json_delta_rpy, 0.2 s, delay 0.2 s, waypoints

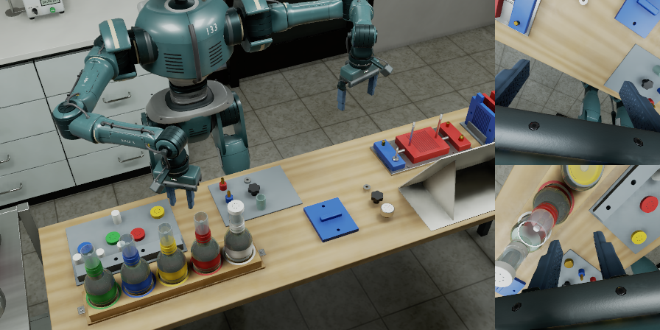R 534 -163 1059, 1 0 -100, -55 -83 0, 39. L 371 420 1119, 1 0 -100, 29 -96 1, 110. Base. Camera 1576 -302 2169, -69 22 -69, 33 94 -3

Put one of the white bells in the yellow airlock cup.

{"right": {"position": {"x": -99.8, "y": -83.3, "z": -70.3}, "rotation": {"roll": 0.0, "pitch": 0.2, "yaw": 0.1}}, "left": {"position": {"x": -0.1, "y": 0.1, "z": -0.2}}, "base": {"forward": -0.1, "left": 0.4, "turn_left": 0.0}}
